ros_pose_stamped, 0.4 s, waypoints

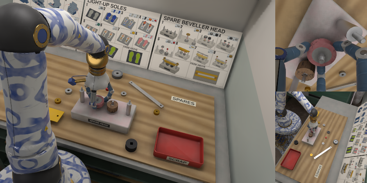R 426 -4 89, 0 0 -100, 100 8 0, 49, tips 0 -31 147, 29 17 146, -28 16 146. Base. Camera -146 -237 721, 73 10 -67, 25 -96 13
pose: {position: {x: 0.4260, y: -0.0037, z: 0.0888}, orientation: {x: -0.677, y: -0.736, z: -0.001, w: 0.002}}
gripper: {position: 0.0487}
thumb: {thumb_x: 0.0000, thumb_y: -0.0311, thumb_z: 0.1466}
index: {index_x: 0.0286, index_y: 0.0169, index_z: 0.1460}
middle: {middle_x: -0.0283, middle_y: 0.0164, middle_z: 0.1462}
base: {forward: 0.0000, left: 0.0000, turn_left: 0.000}

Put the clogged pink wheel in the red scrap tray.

pose: {position: {x: 0.4262, y: -0.0036, z: 0.1100}, orientation: {x: -0.677, y: -0.736, z: -0.001, w: 0.002}}
gripper: {position: 0.0338}
thumb: {thumb_x: 0.0000, thumb_y: -0.0106, thumb_z: 0.1390}
index: {index_x: 0.0052, index_y: 0.0028, index_z: 0.1354}
middle: {middle_x: -0.0033, middle_y: 0.0023, middle_z: 0.1352}
